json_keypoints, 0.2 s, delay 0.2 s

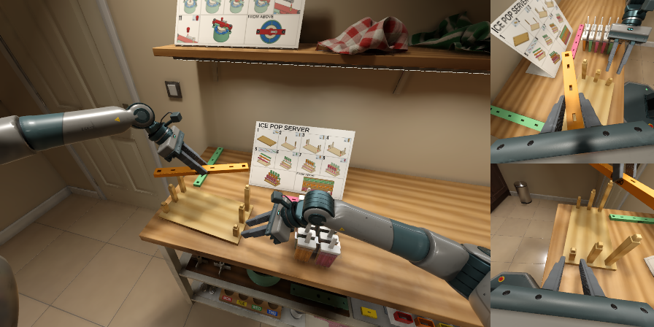R 499 106 936, 7 71 -70, 100 -10 0, 36. L 621 306 1063, 23 -55 -80, -93 -38 -1, 33. Base. Head 14 37. Camera 140 24 1490, 77 20 -60, 25 -97 0
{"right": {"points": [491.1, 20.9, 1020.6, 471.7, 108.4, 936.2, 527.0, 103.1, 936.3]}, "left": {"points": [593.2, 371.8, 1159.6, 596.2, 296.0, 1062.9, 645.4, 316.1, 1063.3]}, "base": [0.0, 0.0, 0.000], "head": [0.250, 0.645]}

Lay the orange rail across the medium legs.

{"right": {"points": [491.2, 20.5, 1020.6, 471.8, 108.1, 936.2, 527.2, 102.8, 936.3]}, "left": {"points": [558.6, 372.2, 1106.6, 530.6, 299.9, 1012.5, 573.6, 296.2, 1012.5]}, "base": [0.0, 0.1, 0.000], "head": [0.250, 0.647]}
